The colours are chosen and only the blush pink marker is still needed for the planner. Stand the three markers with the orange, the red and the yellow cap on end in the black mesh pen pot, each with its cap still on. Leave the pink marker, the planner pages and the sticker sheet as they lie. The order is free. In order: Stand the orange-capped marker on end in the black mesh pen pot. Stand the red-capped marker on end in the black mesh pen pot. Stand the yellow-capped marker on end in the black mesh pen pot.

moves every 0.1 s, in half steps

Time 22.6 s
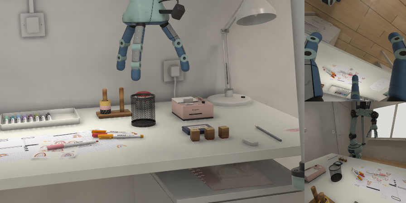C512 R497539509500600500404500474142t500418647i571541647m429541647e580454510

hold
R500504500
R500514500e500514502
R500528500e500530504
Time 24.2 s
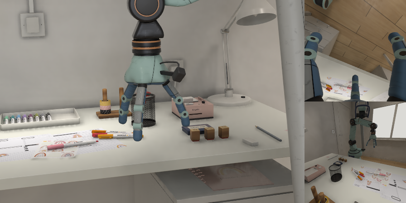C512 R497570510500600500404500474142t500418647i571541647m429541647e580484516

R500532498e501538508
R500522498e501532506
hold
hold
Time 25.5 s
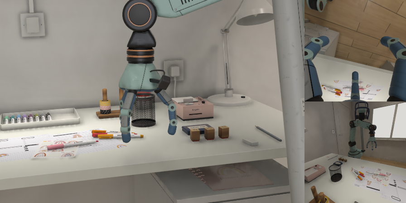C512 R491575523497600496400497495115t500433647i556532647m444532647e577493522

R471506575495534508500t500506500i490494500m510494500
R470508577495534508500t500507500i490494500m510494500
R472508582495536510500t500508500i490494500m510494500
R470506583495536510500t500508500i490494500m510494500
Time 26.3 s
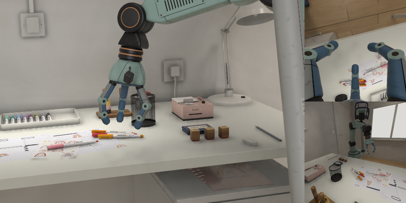C512 R477578558481598492413486547064t500453647i532518647m468518647e569501533

R467508589497532514500t500512500i489494500m511494500
R467508591496532516500t500512500i489494500m511494500
R467510593496534516500t500512500i495497500m505497500
R467512595496532516500t500513500i495497500m505497500
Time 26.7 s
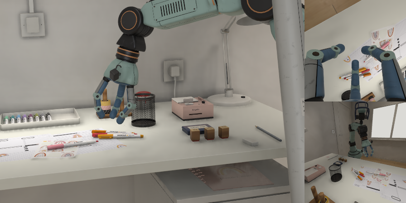C512 R469580578469595495429481568036t500468647i520512647m480512647e564509541

R466514597496532516500t500512500
R466516597496532518500t500506498i490494496m510494496
R467518593496530518500t500504500i499499500m501499500
R467524593496530518500m498501500
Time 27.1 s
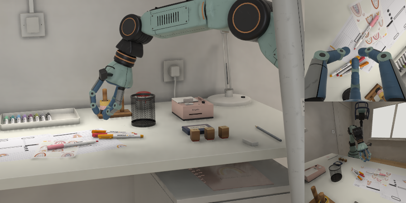C512 R461583600458591500450477583019t500479646i513508645m487508645e558520550

R465530593498530520500i504502501
R467536587498526520500
R472540580498524518500
R476540564499518514500
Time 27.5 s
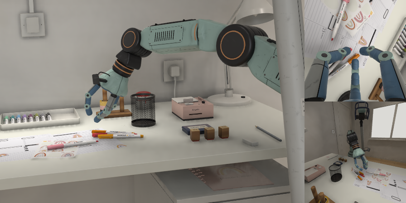C512 R454591619447584507471474592024t500480647i517510646m483510646e553537558

R482534544501510508500
R490522523504506504500
R495508508502502502500
hold
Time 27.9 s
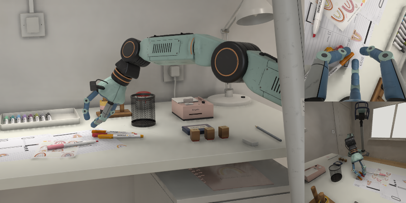C512 R451595625444582510477473593024t500480647i517510646m483510646e551545561

hold
R500500502
R502502504
R501504508
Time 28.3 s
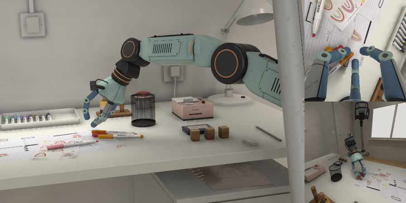C512 R451595626444582510477473593024t500480647i517510646m483510646e551546561

R499504510
R499504508
R501506506500498500500
R501506506
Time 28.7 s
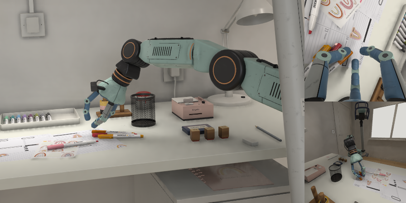C512 R452596628444582510476473593024t500480647i517510646m483510646e550550562

R499510506
R500512504
R500510502500498500500
R500510502
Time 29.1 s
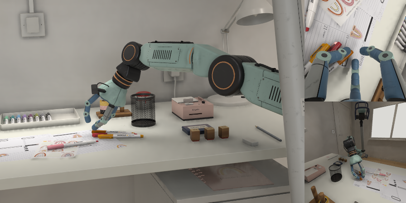C512 R452598629444582509475473593024t500480647i517510646m483510646e550554563

R500512502
R500510500
R500508500
R500510500500498500500
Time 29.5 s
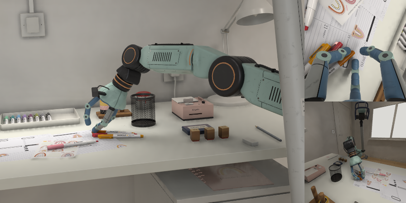C512 R452601629444582509475473593024t500480647i517510646m483510646e550554563

R500512500
R500510500
R500510500
R500512500
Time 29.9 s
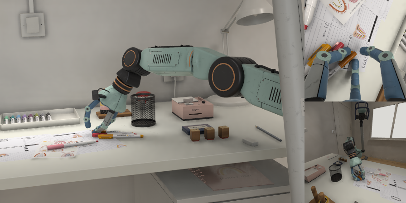C512 R451603629443582509474473593023t500481647i517510646m483510646e550554564

R500500500t500499500
R500498502
hold
hold
